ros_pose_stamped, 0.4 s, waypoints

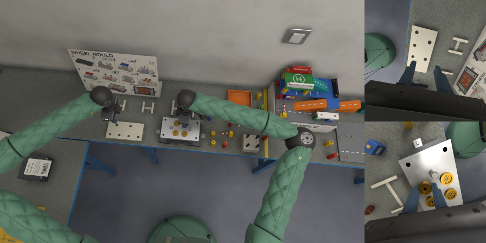R 703 -24 102, -14 1 -99, -96 24 13, 29. L 709 309 171, 0 -1 -100, 99 -10 0, 42. Base. Camera 280 -7 1248, 35 0 -94, 0 -100 0
right_pose: {position: {x: 0.7027, y: -0.0240, z: 0.1022}, orientation: {x: 0.615, y: -0.785, z: -0.047, w: 0.049}}
right_gripper: {position: 0.0294}
left_pose: {position: {x: 0.7093, y: 0.3093, z: 0.1712}, orientation: {x: 0.743, y: 0.669, z: -0.002, w: 0.001}}
left_gripper: {position: 0.0417}
base: {forward: 0.0000, left: 0.0000, turn_left: 0.000}

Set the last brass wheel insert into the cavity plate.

right_pose: {position: {x: 0.7002, y: -0.0240, z: 0.0996}, orientation: {x: 0.666, y: -0.746, z: -0.013, w: 0.011}}
right_gripper: {position: 0.0000}
left_pose: {position: {x: 0.7095, y: 0.3097, z: 0.1710}, orientation: {x: 0.743, y: 0.669, z: -0.002, w: 0.001}}
base: {forward: -0.0001, left: 0.0001, turn_left: 0.000}
